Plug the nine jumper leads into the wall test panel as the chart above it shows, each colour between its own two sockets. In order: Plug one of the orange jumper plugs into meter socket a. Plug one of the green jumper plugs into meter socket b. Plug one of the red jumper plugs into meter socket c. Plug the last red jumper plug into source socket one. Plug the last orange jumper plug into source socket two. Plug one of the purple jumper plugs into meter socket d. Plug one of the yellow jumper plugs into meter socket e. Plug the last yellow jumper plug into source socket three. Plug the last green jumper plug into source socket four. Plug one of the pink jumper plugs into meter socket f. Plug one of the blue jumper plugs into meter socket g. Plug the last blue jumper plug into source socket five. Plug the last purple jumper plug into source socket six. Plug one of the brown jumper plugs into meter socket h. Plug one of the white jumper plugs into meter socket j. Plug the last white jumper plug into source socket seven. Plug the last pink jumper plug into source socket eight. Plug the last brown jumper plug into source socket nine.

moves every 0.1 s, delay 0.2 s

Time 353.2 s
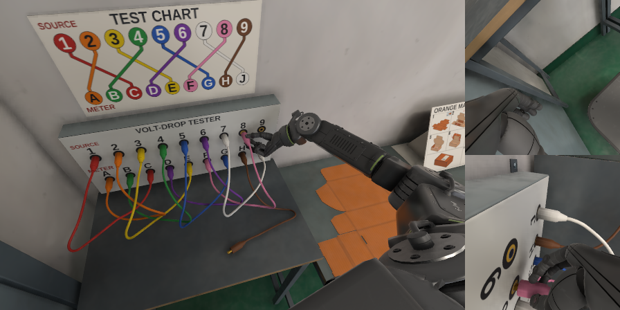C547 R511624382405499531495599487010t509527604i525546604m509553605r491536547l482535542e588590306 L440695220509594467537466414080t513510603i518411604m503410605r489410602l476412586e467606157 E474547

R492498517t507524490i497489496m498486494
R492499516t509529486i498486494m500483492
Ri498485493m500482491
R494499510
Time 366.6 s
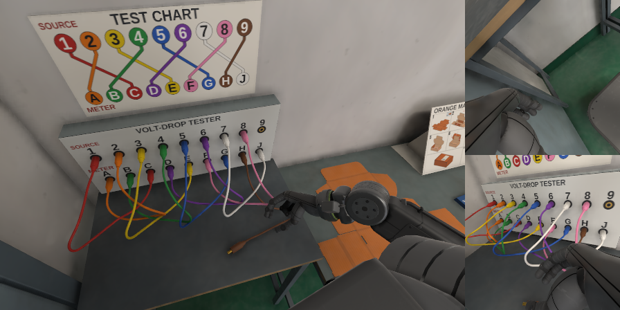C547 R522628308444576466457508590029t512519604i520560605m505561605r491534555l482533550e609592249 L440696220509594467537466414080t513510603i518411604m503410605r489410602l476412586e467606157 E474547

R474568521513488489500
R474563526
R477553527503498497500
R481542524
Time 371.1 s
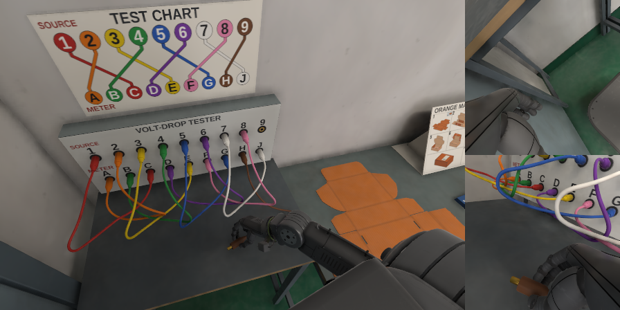C547 R503666314461588474445500584016t513525604i520553605m506554605r492535548l482535543e589615258 L440695220509594467537466414080t513510603i518411604m503410605r489410602l476412586e467606157 E474547

Rr500501499
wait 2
R506494497499505502500t501511496i499495498m499495498
R514487494496510505500t501516494i499492497m499493497
R525478490493517510500t501517494m499492497
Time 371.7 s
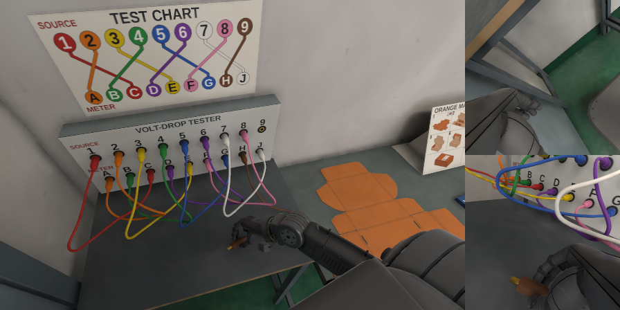C547 R504666314460588474446500584015t513526604i520553605m505554605r492536547l482535543e589615258 L440695220509594467537466414080t513510603i518411604m503410605r489410602l476412586e467606156 E474547

R534471488491522514500i499491498
R542466489489526517500t502519493i498490497m500491496e523472450
R548463492488528519500t503521492i498489497m500489496e524466449
R552462496487529521500t503524491i498488496m500488495e525460455
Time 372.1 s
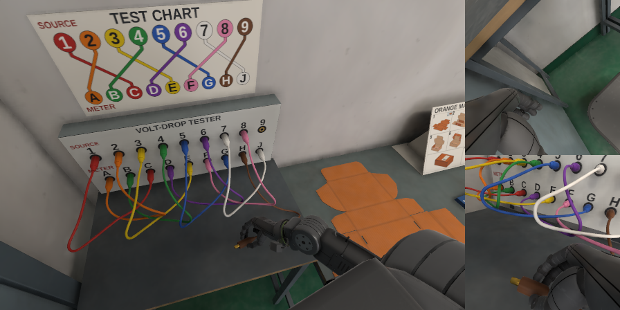C547 R512658311445580477464502593014t512527604i520553605m505554605r492536547l482535543e595609247 L440695220509594467537466414080t513510603i518411604m503410605r489410602l476412586e467606157 E474547

R556461501486529522500e528454464
R560461507486529523500e528450472
R563461514485528523500e515463469
R564460520485527524500e493487463
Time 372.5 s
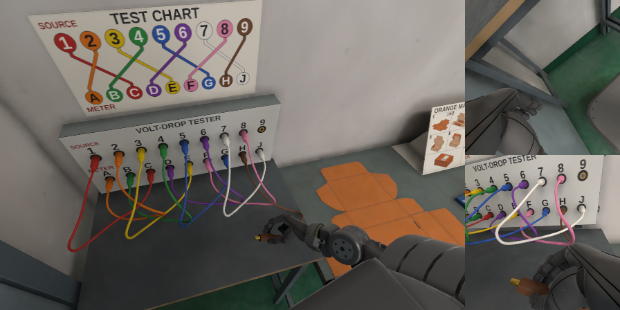C547 R528646311423562487492511599014t512527604i520553605m506554605r492536547l482535543e604596235 L440695220509594467537466414080t513510603i518411604m503410605r489410602l476412586e467606157 E474547

R564459526485526525500e474511463
R558457530484524526500e467527475
R550456534483523527500e475528493
R537455540481521528500e492519513
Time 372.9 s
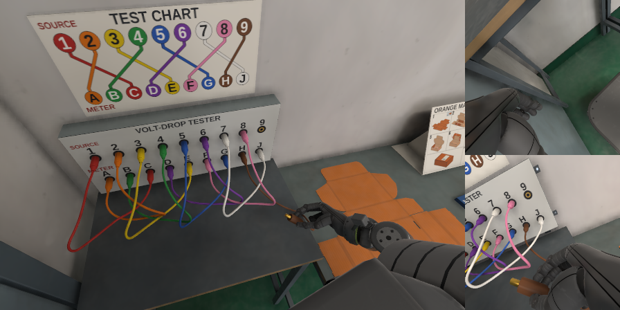C547 R547633319408540502514528595014t511527604i520553605m506554605r492536547l482535543e600595225 L440696220509594467537466414080t513510603i518411604m503410605r489410602l476412586e467606157 E474547

R525455547480520528500
R510455554478518527500t505523491m499487494
R496455559477516526500
R483460562475513525500
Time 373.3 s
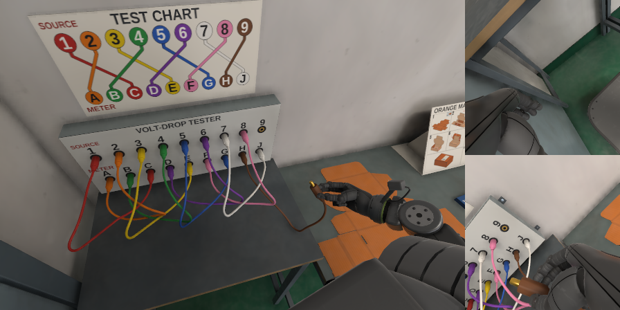C547 R556619332402514517522553582014t512527604i520553605m505554605r492536547l482535543e600599231 L440696220509594467537466414080t513510603i518411604m503410605r489410602l476412586e467606157 E474547

R474466561473511524500
R469478556471509523500e520481572
R466491549468507521500
R465507539466504518500
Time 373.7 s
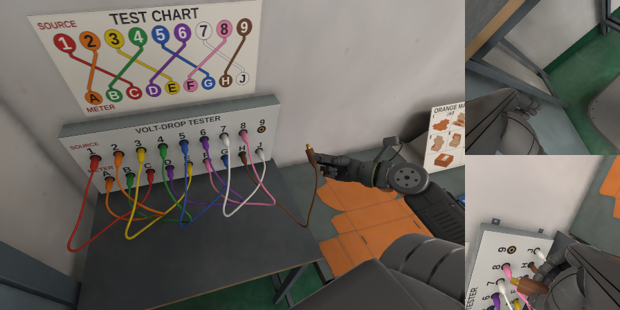C547 R551607351404494527513578562014t513527604i520553605m505554605r492536547l482535543e607595251 L440695220509594467537466414080t513510603i518411604m503410605r489410602l476412586e467606157 E474547

R465520531464503515500
R467529527463501511500
R469533525463501508500
R472532527466500505500
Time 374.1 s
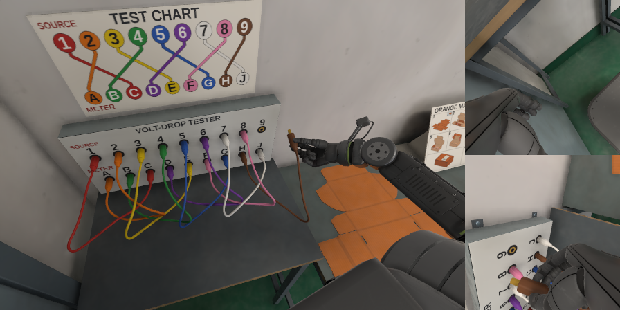C547 R540610363407488534498596529013t513528604i520553605m505554605r492536547l482535543e609590271 L440695220509594467537466414080t513510603i518411604m503410605r489410602l476412586e467606156 E474547

R476530528471500503500
R479525530480500501500
R482520528t502522490
R487513520
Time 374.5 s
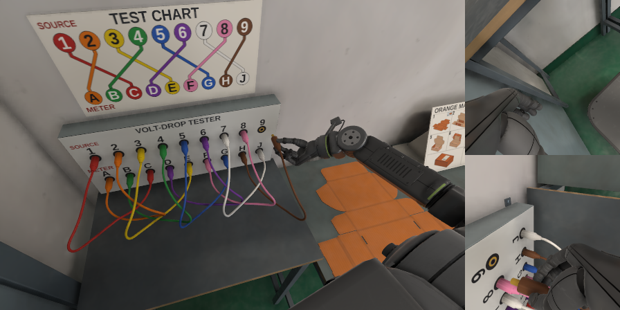C547 R532620371407494537492600497013t513528604i520553605m505554605r492536547l482535543e604589287 L440695220509594467537466414080t513510603i518411604m503410605r489410602l476412586e467606156 E474547

R492507511
hold
Rt502518493i498489496m499488494
Rt502514495i499491497m500490495l500501499
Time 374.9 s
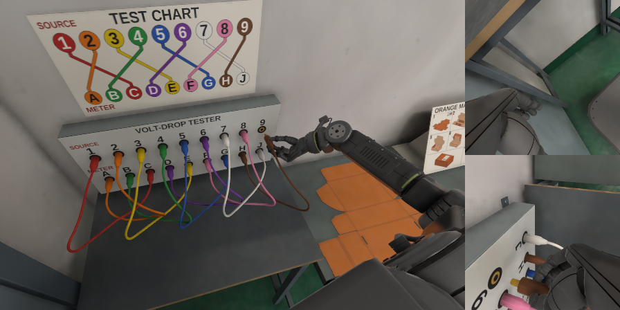C547 R529624377407496537493599493013t512528603i520553605m505554605r492536547l482535543e599592292 L440695220509594466537466414080t513510603i518411604m503410605r489410602l476412586e467606156 E474547

hold
Ri499492497m500491496
hold
hold
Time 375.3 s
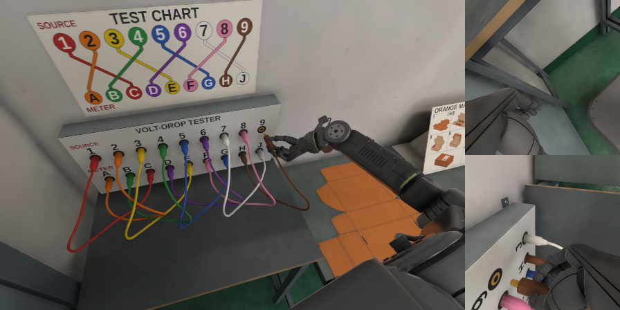C547 R529624377407496537493599493014t513527604i520552605m506554605r492536547l481536542e598592292 L440695220509594467537466414080t513510603i518411604m503410605r489410602l476412586e467606156 E474547

R499498498
hold
hold
hold
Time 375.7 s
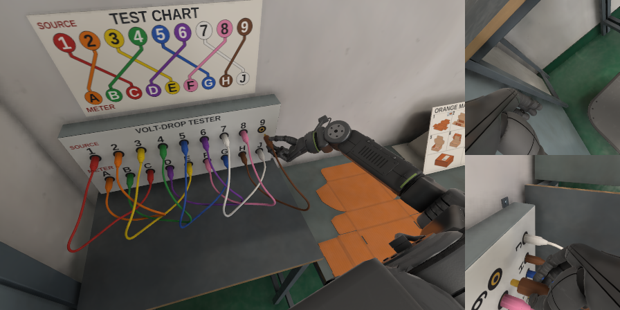C547 R529624377407496537493599493014t513527604i520552605m505554605r492536547l481536542e599592292 L440695220509594467537466414080t513510603i518411604m503410605r489410602l476412586e467606156 E474547

R497499503
R496499507501500500500
R495499510502499500500
R495499511
R495499511
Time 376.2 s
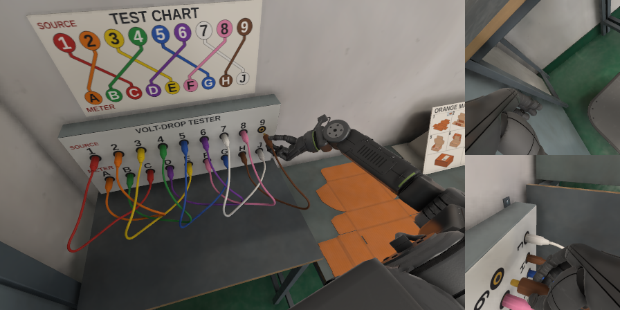C547 R529624378407495537493600494014t513527604i520552605m505554605r492536547l481536542e597592293 L440695220509594467537466414080t513510603i518411604m503410605r489410602l476412586e467606156 E474547

R496499510
R497499509
R497499507
R497499507
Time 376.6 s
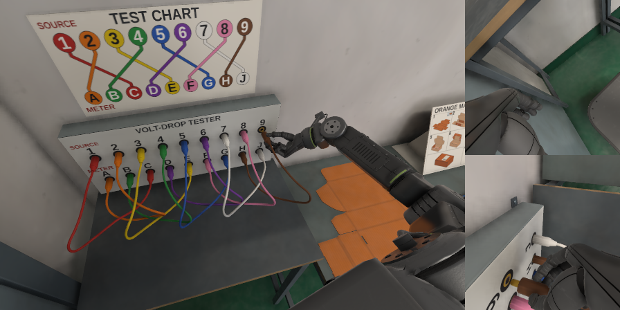C547 R528624382407495536493600495014t513527604i520552605m505554605r492536547l481536542e594594296 L440695220509594466537466414080t513510603i518411604m503410605r489410602l476412586e467606156 E474547

R497499506
hold
hold
Rt502518494i499492498m500489495
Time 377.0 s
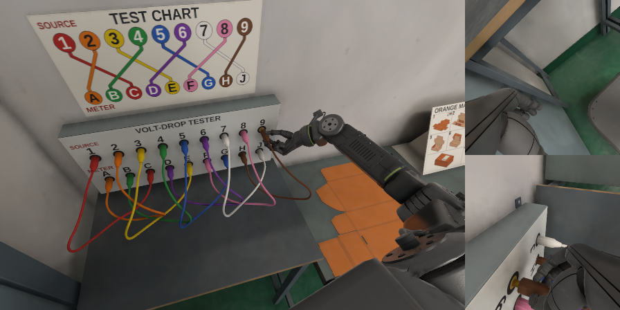C547 R527624384407495536493600495014t512527604i520552605m505554605r492536547l481536542e592594298 L440695220509594467537466414080t513510603i518411604m503410605r489410602l476412586e467606156 E474547

Rt502520492i499490497m500488494
Rt503522491m500487494
Ri498489496
hold
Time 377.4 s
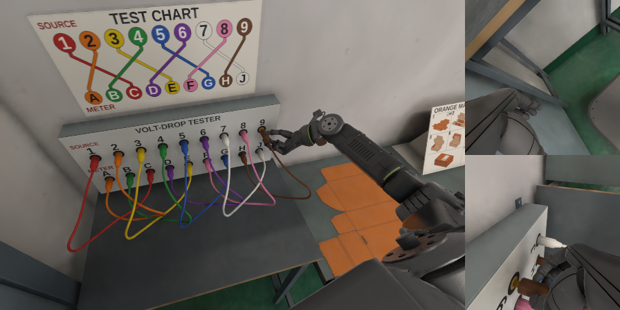C547 R527624384407495536493600495013t512527604i521552605m506554605r492536547l481536542e592594298 L440695220509594467537466414080t513510603i518411604m503410605r489410602l476412586e467606157 E474547

Rt503522491
R498499502t504524490i498489496m498486493
R497498504t505533482i497484493m498481490
R496498508t506534482i497483493
R495498511t506535481i497482493m499479489
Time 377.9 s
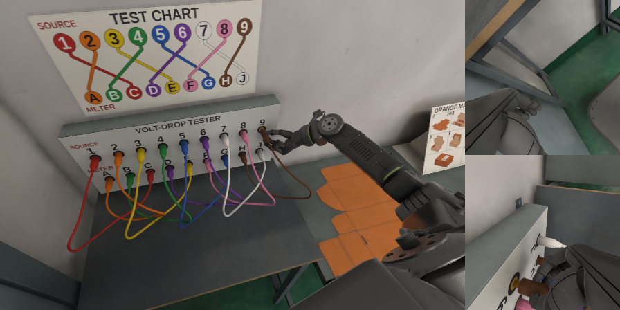C547 R527624384407495536493600495012t511528603i520552605m505554605r492536547l481536542e592594298 L440695220509594467537466414080t513510603i518411604m503410605r489410602l476412586e467606157 E474547

R495498513
R494498514
R494498515
R493498515
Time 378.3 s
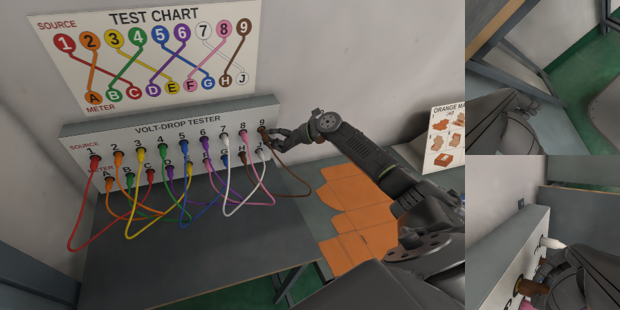C547 R526624387407495535493600494012t509528603i520551605m503554605r492536547l481536542e589595301 L440695220509594467537466414080t513510603i518411604m503410605r489410602l476412586e467606157 E474547

R493498515t509535480i497483492m501481491
R493498513
R494498511
R495499506
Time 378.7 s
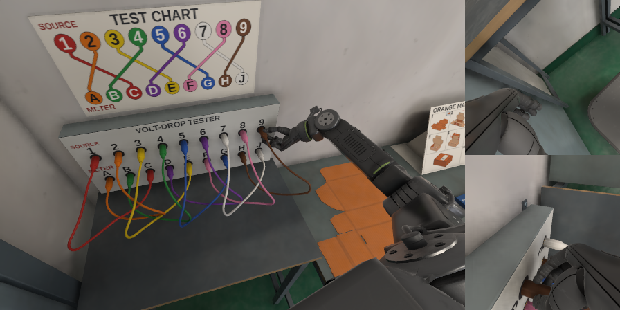C547 R526624390407496535493600494011t506529603i517551604m503554605r492536547l481536542e587595304 L440695221509594467537466414080t513510603i518411604m503410605r489410602l476412586e466606158 E474547

R496499500
R497499496
R498499493
R498499492
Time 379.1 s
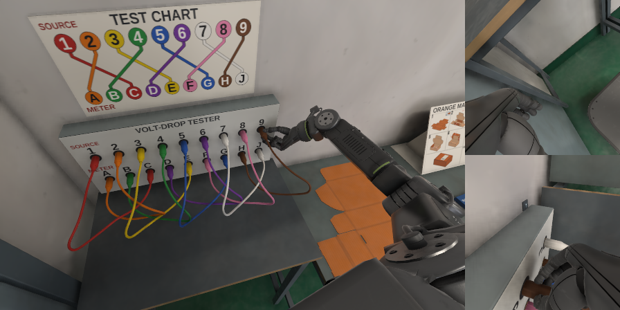C547 R526624389407496536493600494011t507528603i517551604m503554605r492536547l481536542e588595302 L440695221509594467537466414080t513510603i518411604m503410605r489410602l476412586e466606157 E474547

hold
hold
hold
hold
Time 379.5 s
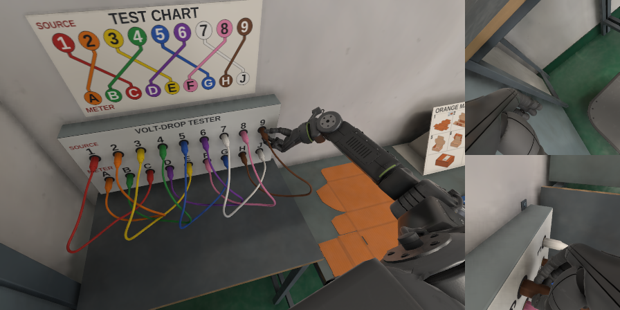C547 R527623386407495536493600495012t509528603i518551604m504554605r492536547l481536542e591594298 L440695219509594466537466414080t513510603i518411604m503410605r489410602l476412586e467606156 E474547

Rt506531484i499485494m500483492
Rt502514495i500494498m500493497
Rt500499500i500501500m501500500
Ri500501500m501501500
Rt500499500i499501500m500502500
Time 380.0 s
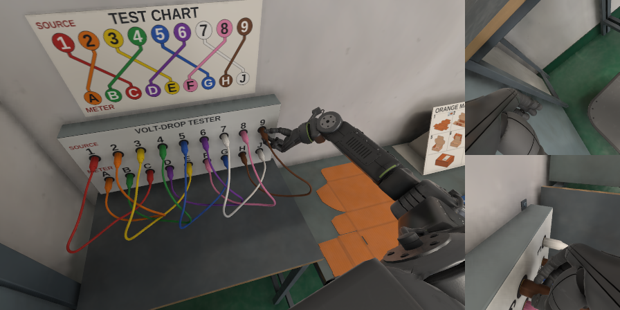C547 R526623386407495536493600495013t509527603i518551605m503554606r492536547l481536542e591594298 L440695219509594466537466414080t513510603i518411604m503410605r489410602l476412586e467606155 E474547

Rt499499500i499502500m500502500
Rt500496500i499504500m500504500
Rt501492500i501508500m501505499r500498502l500499501
Rt502493500i502509500m501503499r500498505l500499503
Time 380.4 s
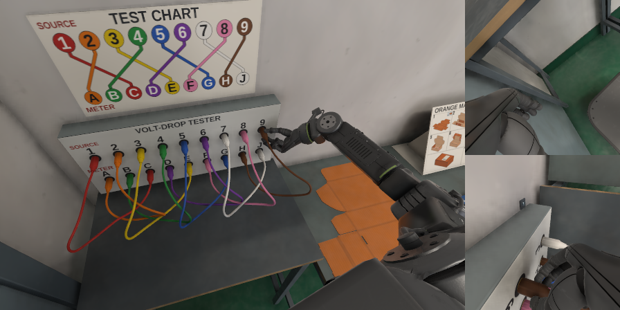C547 R526623386407495536493600495018t509525604i517554605m504557606r492536547l481536542e591595299 L440695220509594466537466414080t513510603i518411604m503410605r489410602l476412586e467606156 E474547

R499499499t503496501i502505501r500499504l501498506
Ri501499500m501500500r500500503l501499503
R505499499i501497500r500500502l500500502
R512499499l500500501
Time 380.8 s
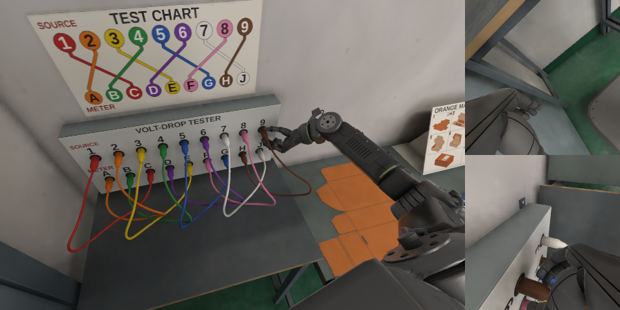C547 R526623386407495536493600495031t512518604i519563605m505560605r492534551l482534547e591595299 L440695220509594467537466414080t513510603i518411604m503410605r489410602l476412586e467606156 E474547

R526498501501500500500r500500502
R538496502502500500500l500500501
R550488502505501499500r500500502l500500501
R558479500509503498500l500500501
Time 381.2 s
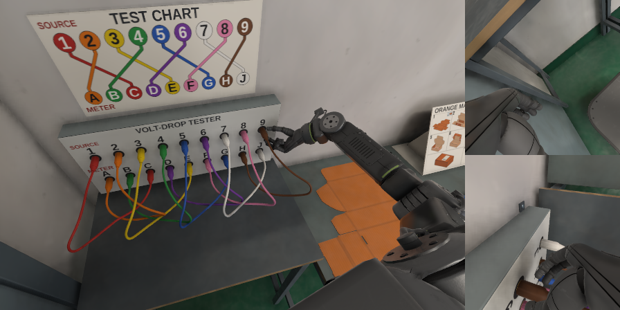C547 R531623386407495536493600495030t512518605i520560605m505561605r492534553l482534548e593594298 L440695220509594466537466414080t513510603i518411604m503410605r489410602l476412586e467606156 E474547

R560473487508503497500r500500502l501499502
R556470471505502498500
R545471453500499500500
R534474441495497502500
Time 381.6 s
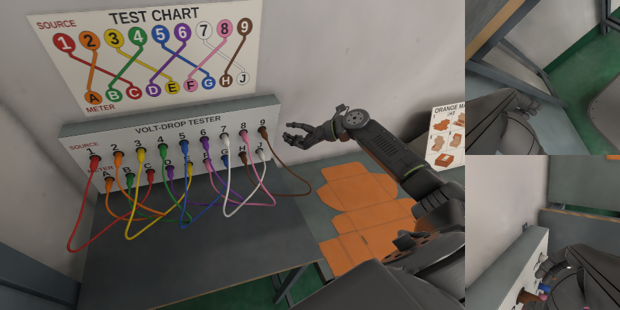C547 R549618385408494538495600502030t512518605i520560605m505561605r492534555l482533550e602587291 L440695220509594466537466414080t513510603i518411604m503410605r489410602l476412586e467606156 E474547

R524478436493497503500
R518481436494497502500
R513485443496498501500
R510489452
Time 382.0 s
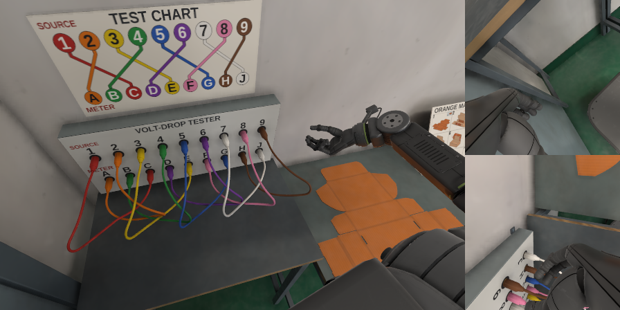C547 R560610369407494537493600498030t512518605i520560605m505560605r492534556l483533550e611583275 L440695220509594467537466414080t513510603i518411604m503410605r489410602l476412586e467606156 E474547

R506493467
hold
hold
hold
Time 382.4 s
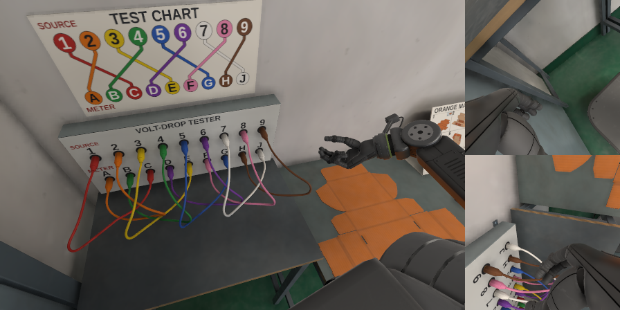C547 R563607355407495537493600496030t512518605i520560605m505560605r492534556l483533550e613585264 L440695220509594467537466414080t513510603i518411604m503410605r489410602l476412586e467606157 E474547

hold
hold
hold
hold
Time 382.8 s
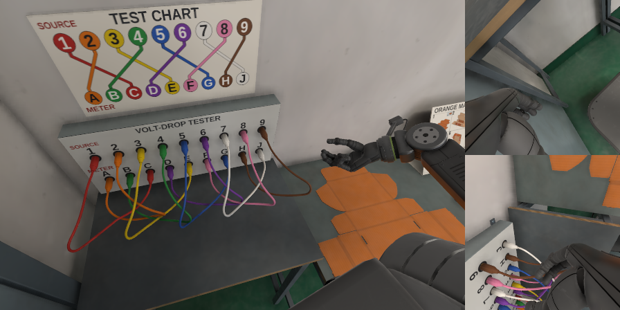C547 R563607354407495536493600495030t512518605i520560605m505560605r492534556l483533550e613585263 L440695220509594467537466414080t513510603i518411604m503410605r489410602l476412586e467606156 E474547

hold
hold
hold
hold
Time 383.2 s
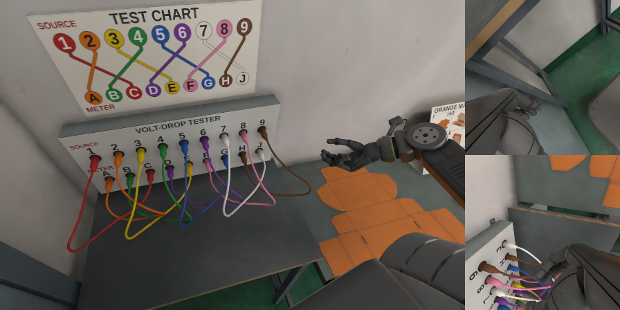C547 R563607354407495536493600495030t512518605i520560605m505560605r492534556l483533550e613585263 L440695220509594467537466414080t513510603i518411604m503410605r489410602l476412586e467606157 E474547

hold
hold
hold
hold
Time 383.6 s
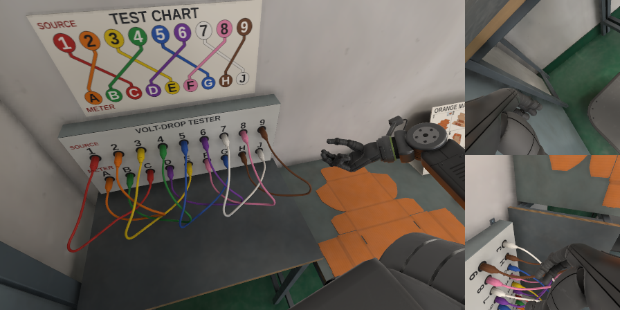C547 R563607354407495536493600495030t512518605i520560605m505560605r492534556l483533550e613585263 L440695220509594467537466414080t513510603i518411604m503410605r489410602l476412586e467606156 E474547

done
